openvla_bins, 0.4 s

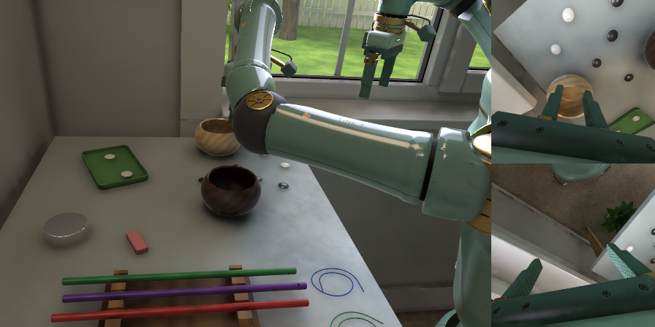R 289 -173 918, -8 88 48, -59 34 -73, 110. L -13 -104 896, -18 84 52, -57 34 -75, 34. Camera 437, 8 -88 -48

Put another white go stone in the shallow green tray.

128 128 128 128 128 128 255 167 156 155 120 135 117 78
